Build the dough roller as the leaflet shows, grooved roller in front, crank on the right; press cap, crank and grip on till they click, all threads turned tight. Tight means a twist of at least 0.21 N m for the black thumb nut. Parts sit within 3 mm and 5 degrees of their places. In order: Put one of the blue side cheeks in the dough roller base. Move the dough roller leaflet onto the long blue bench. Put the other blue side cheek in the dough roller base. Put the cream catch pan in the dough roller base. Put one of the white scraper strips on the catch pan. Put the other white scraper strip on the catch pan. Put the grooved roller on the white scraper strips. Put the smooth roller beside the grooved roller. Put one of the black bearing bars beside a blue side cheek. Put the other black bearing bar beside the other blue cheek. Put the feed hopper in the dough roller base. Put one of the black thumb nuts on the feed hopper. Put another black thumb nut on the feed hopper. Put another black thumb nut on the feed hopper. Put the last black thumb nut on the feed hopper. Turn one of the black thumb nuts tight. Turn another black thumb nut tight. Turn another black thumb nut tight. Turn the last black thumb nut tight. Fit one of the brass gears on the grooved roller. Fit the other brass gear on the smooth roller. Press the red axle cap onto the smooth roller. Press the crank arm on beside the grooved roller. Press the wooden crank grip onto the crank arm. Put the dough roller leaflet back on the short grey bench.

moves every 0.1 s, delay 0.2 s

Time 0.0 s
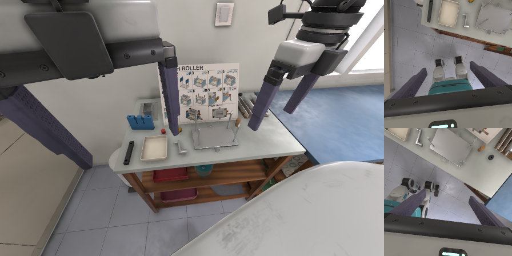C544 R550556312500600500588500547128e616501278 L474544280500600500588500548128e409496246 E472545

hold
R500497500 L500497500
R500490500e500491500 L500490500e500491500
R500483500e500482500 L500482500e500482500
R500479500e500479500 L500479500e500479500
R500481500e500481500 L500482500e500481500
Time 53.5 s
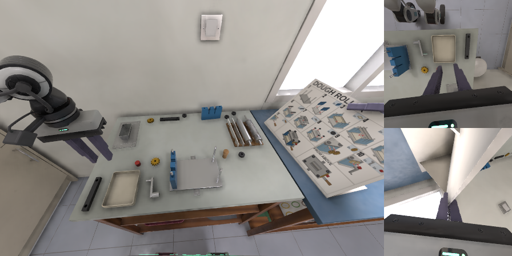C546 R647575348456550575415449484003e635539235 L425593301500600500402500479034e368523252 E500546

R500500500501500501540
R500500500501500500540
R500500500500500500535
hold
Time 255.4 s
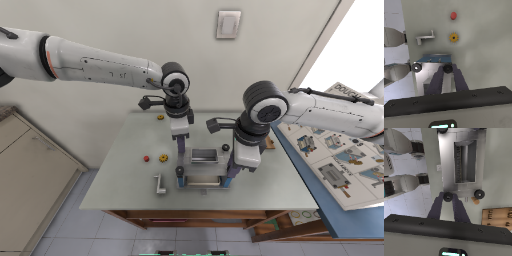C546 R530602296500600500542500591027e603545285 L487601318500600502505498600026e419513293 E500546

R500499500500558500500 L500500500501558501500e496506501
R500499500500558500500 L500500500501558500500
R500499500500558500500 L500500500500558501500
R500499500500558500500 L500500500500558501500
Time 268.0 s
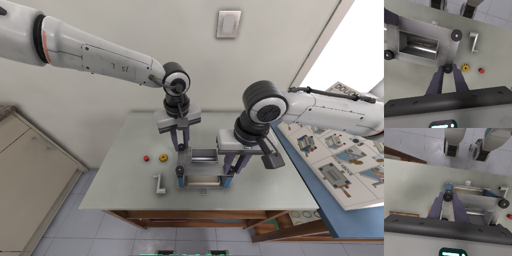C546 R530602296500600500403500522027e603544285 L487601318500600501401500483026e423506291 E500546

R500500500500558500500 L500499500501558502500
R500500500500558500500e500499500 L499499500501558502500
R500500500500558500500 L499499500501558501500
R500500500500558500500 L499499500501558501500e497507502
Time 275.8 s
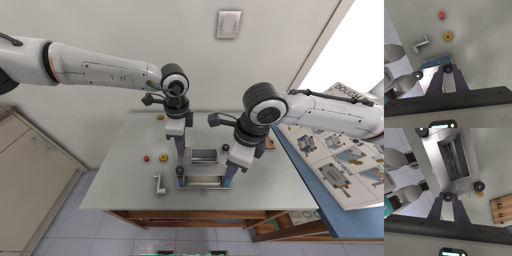C546 R530602296500600500564500577026e603546285 L487602318501600501529499596027e418516293 E500546

R500499500500554500500 L500499500501555501500
R500499500500555500500 L500499500501555500500e499504501
R500499500500553500500 L500499500500551500500
R500499500500534500500 L500499500500533500500
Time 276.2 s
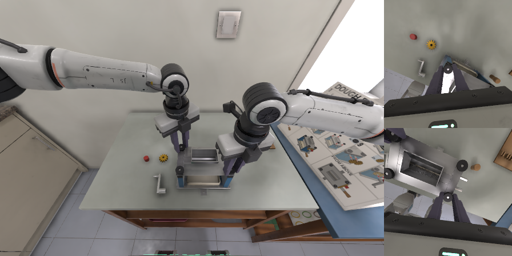C546 R530602296500600500600500506026e603545285 L487602318501600502591499542026e417519294 E500546

R500500500500513500500
hold
hold
hold
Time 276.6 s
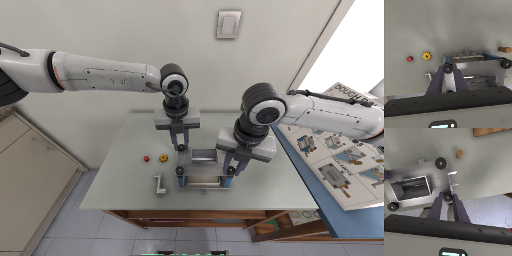C546 R530603296500600500594500467027e603546285 L487602318501600501600499506026e417520294 E500546

hold
hold
hold
R500501499500501500510 L500500499501502500511
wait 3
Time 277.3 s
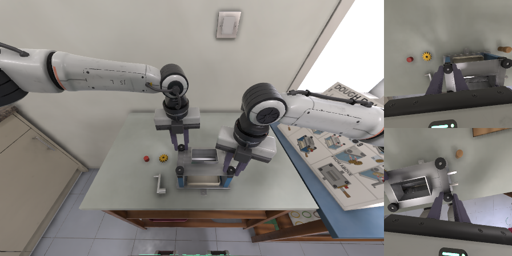C546 R530603296500600500594500466028e603546285 L487602319501600502600499506026e416520294 E500546

hold
hold
R500494501 L500494501
R500484500 L500484500
R500482500 L500482500
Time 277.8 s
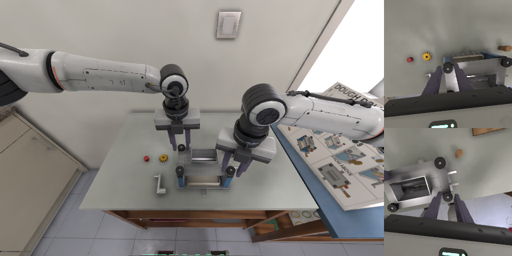C546 R530603296500600500594500466037e603546285 L487602318501600502600499504037e416520294 E500546

hold
R500498500
L500500500
hold
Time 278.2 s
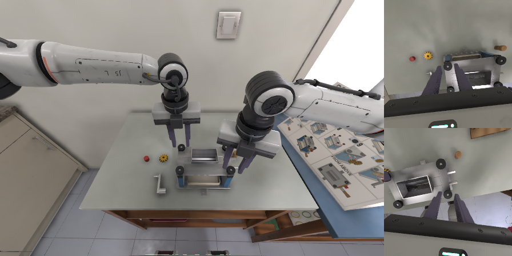C546 R530597296500600500594500466037e603543285 L487596318501600502600499504037e416518293 E500546

R502499500 L500497499
R506496501 L500492498
R517492503500499500500 L500482491499502500500
R533489505500498500500 L500472481499504500500
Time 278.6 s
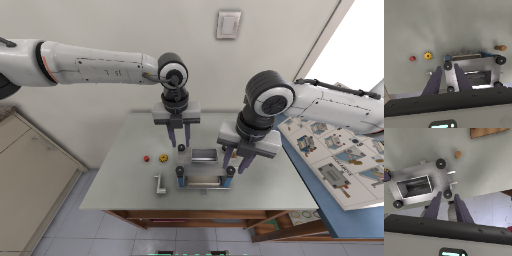C546 R531597296500600500594500466037e604543284 L487595318501600502600499504037e416517293 E500546

R546490507500497500500 L500475471500505500500
R554492508500496500500 L501488462500506501500e494488494
R556495508500496500500 L500506462499506501500e497495497
R553496508500496500500 L500524468498505500500e498505501
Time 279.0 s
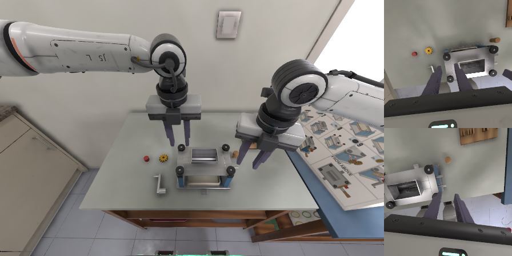C546 R547592299500600500595500469037e618541271 L487586308501600502600499498037e413511290 E500546

R542497507500497499500 L500529479499503500500
R527498504500498499500 L500522489499502500500
R513499502 L500512496
R504500501 L500505499
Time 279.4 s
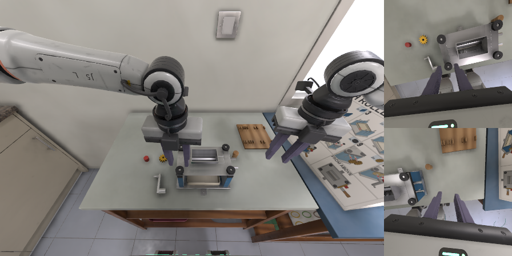C546 R567591302499600500597501474037e627540257 L487595296501600501600499492037e413514291 E500546

R501500501
L500500500
hold
L500501500
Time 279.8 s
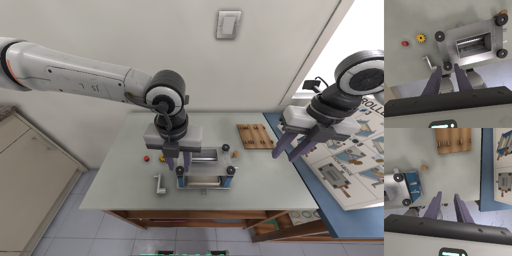C546 R570591302500600500597500475037e628540257 L487597295501600500600499491037e413515291 E500546

L500503500500501500500
L500507500500501501500
L500511500
L500511500
L500508500
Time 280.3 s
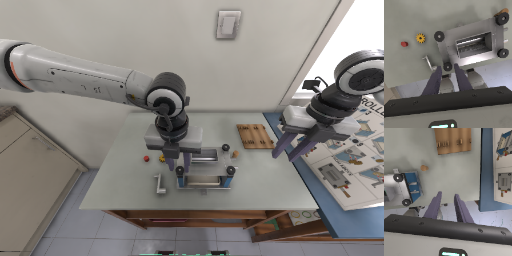C546 R570590302500600500597500475037e628540257 L487599295500600500600500490037e414516292 E500546

L500505500
hold
hold
L500500500500500500463
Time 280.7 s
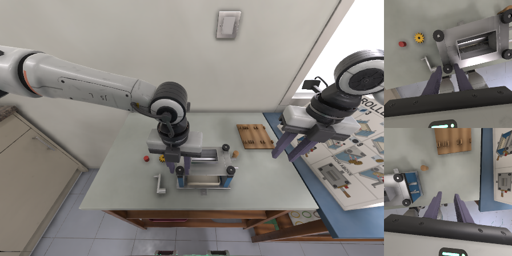C546 R570590302500600500597500475037e627540257 L487602295500600500600500490037e414517293 E500546

hold
hold
hold
hold
hold
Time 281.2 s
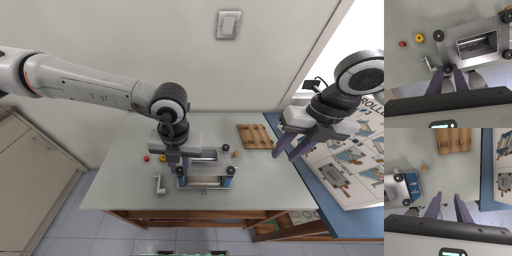C546 R570590302500600500597500475037e628540257 L487602295500600500600500490027e414517293 E500546

L500500500500501500500
L500500500500506500500
L500500500500511500500
L500500500500509500500
hold
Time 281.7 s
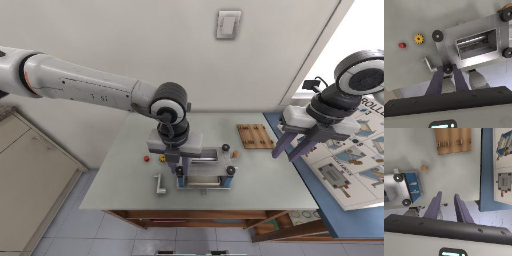C546 R570590302500600500597500475037e627540257 L487602295500600500599500483027e414518293 E500546

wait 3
L500501500
hold
hold
L500501500500508500500
L500501500500513500500
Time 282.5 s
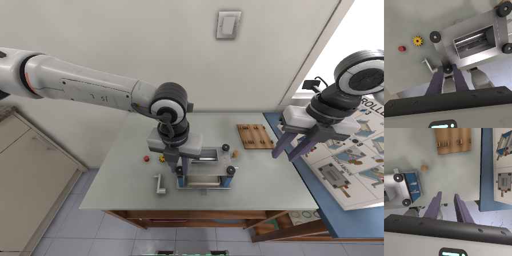C546 R570590302500600500597500475037e627540257 L487602295500600500598500480027e414518293 E500546

L500501500500510500500
hold
hold
L500501500500507500500
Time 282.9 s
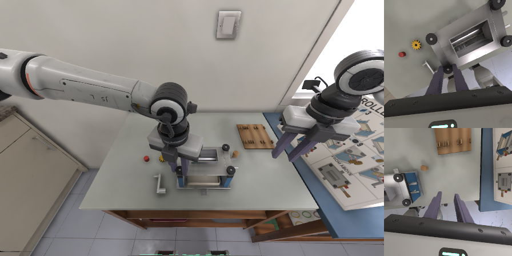C546 R570591302500600500597500475037e627540257 L487602296500600500595500468026e414519293 E500546

L500501500500513500500
L500501500500510500500
hold
hold
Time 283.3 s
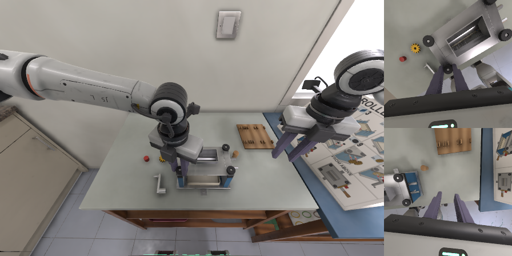C546 R570590302500600500597500475037e628540257 L487602296500600500591500458026e414519293 E500546

L500501500500508500500
L500501500499514500500
L500501500499511500500
L500501500500505500500
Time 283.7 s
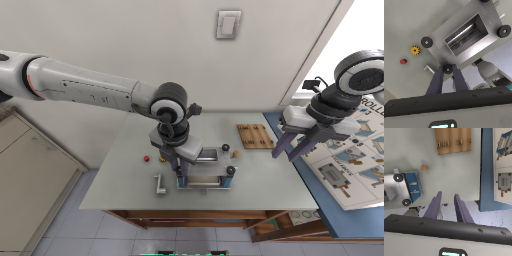C546 R570590302500600500597500475037e627540257 L487602296500600500586500450026e414520293 E500546

hold
hold
L499501500500502500511
hold
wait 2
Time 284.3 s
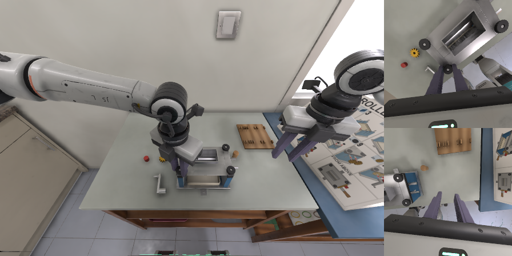C546 R570591302500600500597500475037e627540257 L487602296500600499585500447026e414520293 E500546

hold
hold
L501494500
L501484500e499488497
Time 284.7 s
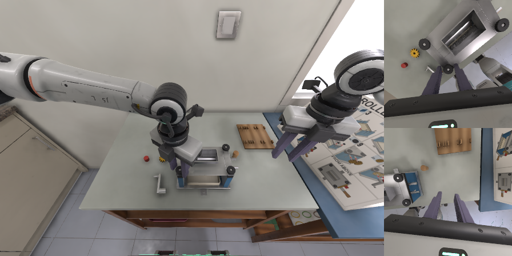C546 R570590302500600500597500475037e627540257 L487603296500600499584500446037e414520293 E500546

L500482500
hold
hold
hold
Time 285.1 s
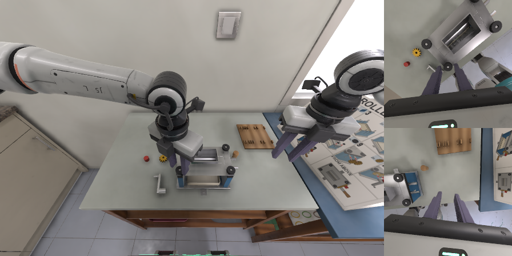C546 R570591302500600500597500475037e627540257 L487597296500600500584500446037e413516292 E500546

hold
L496497500
L490494501500498500500
L477491502500496500500
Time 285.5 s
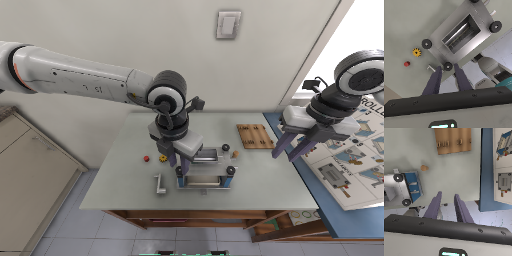C546 R570591302500600500597500475037e627540257 L486597296500600499584500446037e413516292 E500546

L463490503500494500500
L452492505500492500500
L446495505500490500500e452502470
L444497505500490500500e455504466
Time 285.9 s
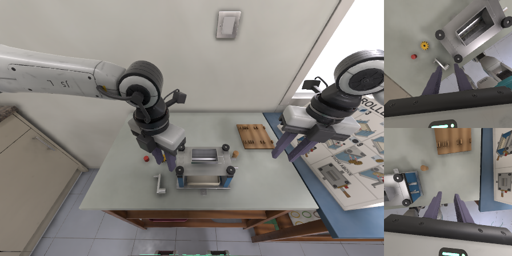C546 R570591302500600500597500475037e627540257 L471593297500600500589500454037e398516284 E500546

L444497505500490501500e457506463
L443497505500490501500
L444497505500490501500
L448498505500490501500
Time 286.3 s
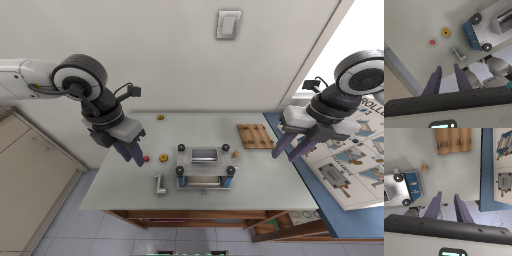C546 R570590302500600500597500475037e628540257 L446591299501600500595499468037e378519267 E500546

L455498505500491501500
L468498503500494501500
L482499502500497501500
L492499501
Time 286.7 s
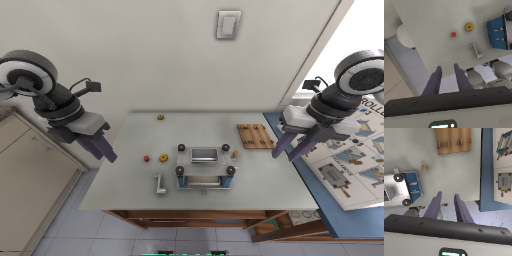C546 R570590302500600500597500475037e628540257 L427590300501600500598499481037e368525253 E500546

hold
L500500500
hold
hold
B500500506
